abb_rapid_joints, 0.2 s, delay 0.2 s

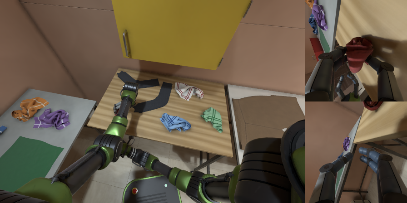R joints -49 -3 66 163 -56 -15, 423 194 806, 71 69 -14, 24 -43 -87, 14, tips 0 -16 146, 12 15 147, -12 16 146. L joints -19 30 64 -7 -98 117, 598 152 822, -11 73 -67, 9 -66 -74, 18, tips 0 18 145, 12 -17 146, -12 -17 147. Torso joints 600. Base. Head -9 54. Camera 105 -11 1595, 57 -9 -82, -15 -99 0
T_ROB_R: MoveAbsJ [-49.0,-3.1,66.1,163.4,-55.9,-15.2], vmax, fine, tool0;
T_ROB_R: g_MoveTo 14.2;
T_ROB_R: Set_thumb [0.0,-16.1,145.5];
T_ROB_R: Set_index [11.5,15.0,146.6];
T_ROB_R: Set_middle [-11.5,15.5,146.5];
T_ROB_L: MoveAbsJ [-19.2,30.3,64.1,-6.9,-98.0,116.8], vmax, fine, tool0;
T_ROB_L: g_MoveTo 17.9;
T_ROB_L: Set_thumb [0.0,17.9,145.0];
T_ROB_L: Set_index [11.5,-17.0,146.4];
T_ROB_L: Set_middle [-11.5,-17.2,146.6];
Set_torso [599.7];
Set_base [0.0,0.0,0.0];
Set_head [-8.7,54.5];

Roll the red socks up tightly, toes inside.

T_ROB_R: g_MoveTo 14.4;
T_ROB_R: Set_thumb [0.0,-16.0,146.0];
T_ROB_R: Set_index [11.5,15.0,146.8];
T_ROB_R: Set_middle [-11.5,15.2,146.4];
T_ROB_L: MoveAbsJ [-19.0,29.1,67.9,-7.8,-100.6,113.6], vmax, fine, tool0;
T_ROB_L: g_MoveTo 16.4;
T_ROB_L: Set_thumb [0.0,17.9,145.3];
T_ROB_L: Set_index [11.5,-16.7,146.5];
T_ROB_L: Set_middle [-11.5,-16.7,146.3];
Set_base [0.0,0.1,0.0];
Set_head [-8.7,54.4];
